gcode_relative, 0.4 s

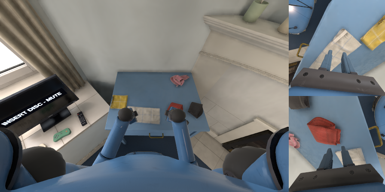R 422 -181 267, 44 -3 -90, -84 35 -42, 30. L 407 79 255, 34 -9 -94, 87 41 27, 31. Base. Head 0 56. Camera 101 0 987, 56 0 -83, 0 -100 0

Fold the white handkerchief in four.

T1 G91 G1 X26.1 Y-30.1 Z4.4 A3.6 B4.1 C-5.9 S35.0
T2 G91 G1 X10.4 Y-26.9 Z1.4 A-5.3 B8.4 C9.5 S36.2
